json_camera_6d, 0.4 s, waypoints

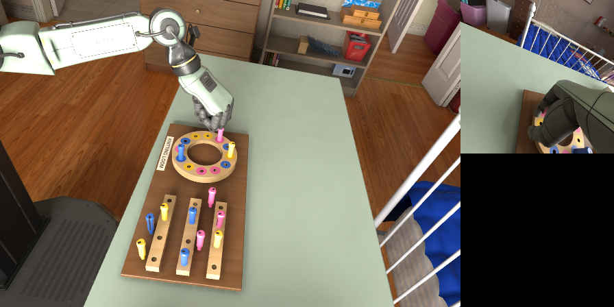R -54 -82 822, -18 57 80, 87 48 -15, 10, tips 19 35 149, 21 77 150, 7 52 89, -14 48 79. Camera 582, 13 -70 -70
{"arm": {"position": [-0.054, -0.082, 0.822], "rotation": [0.468, -0.667, 0.580, 0.866, 0.477, -0.150], "gripper": 0.010, "thumb": [0.019, 0.035, 0.149], "index": [0.021, 0.077, 0.150], "middle": [0.007, 0.052, 0.089], "ring": [-0.014, 0.048, 0.079]}}

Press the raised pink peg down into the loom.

{"arm": {"position": [-0.054, -0.083, 0.820], "rotation": [0.472, -0.666, 0.577, 0.857, 0.500, -0.125], "gripper": 0.010, "thumb": [0.019, 0.035, 0.148], "index": [0.021, 0.077, 0.150], "middle": [0.008, 0.053, 0.091], "ring": [-0.014, 0.049, 0.079]}}
